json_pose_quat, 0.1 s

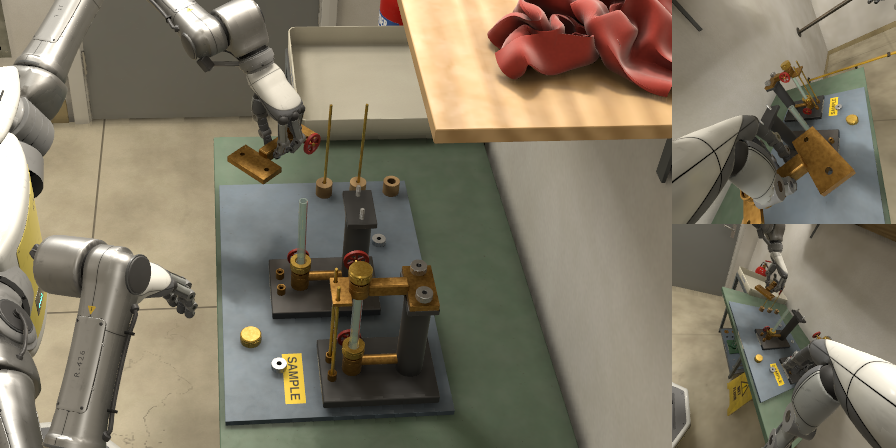R 312 -259 298, 0 0 -100, 79 61 0, 104, tips 9 -10 133, 25 112 135, 7 113 135, -11 113 131. L 548 192 250, 0 1 -100, -62 78 0, 15, tips 16 -34 134, 26 -66 135, 0 -65 135, -11 -36 72. Base. Camera 386 -1307 1472, 14 72 -68, 99 -14 5
{"right": {"position": [0.312, -0.259, 0.298], "rotation": [0.000, -0.443, -0.896, 0.001], "gripper": 0.104, "thumb": [0.009, -0.010, 0.133], "index": [0.025, 0.112, 0.135], "middle": [0.007, 0.113, 0.135], "ring": [-0.011, 0.113, 0.131]}, "left": {"position": [0.548, 0.192, 0.250], "rotation": [0.004, -0.330, 0.944, 0.003], "gripper": 0.015, "thumb": [0.016, -0.034, 0.134], "index": [0.026, -0.066, 0.135], "middle": [0.000, -0.065, 0.135], "ring": [-0.011, -0.036, 0.072]}, "base": [0.000, 0.000, 0.000]}

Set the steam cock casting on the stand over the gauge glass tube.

{"right": {"rotation": [0.000, -0.443, -0.896, 0.000]}, "left": {"position": [0.543, 0.175, 0.263], "rotation": [0.005, -0.474, 0.881, 0.001], "gripper": 0.001, "thumb": [0.021, -0.074, 0.113], "index": [0.022, -0.046, 0.126], "middle": [0.005, -0.044, 0.124]}}
